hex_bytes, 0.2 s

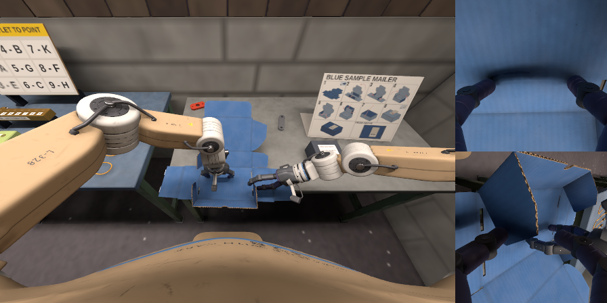R 103 527 223, -79 62 0, -62 -79 -5, 47, tips 0 -32 146, 0 31 146. L -39 593 293, 1 98 18, -100 1 2, 73, tips 0 45 146, 0 -44 146. Base. Head 0 54. Camera 1412, 0 81 58, 100 0 0

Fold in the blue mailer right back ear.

7B46BB6A18027CF8089FC8008008008008008008047FB7FD8008008006C0800800800800800800800800800800800
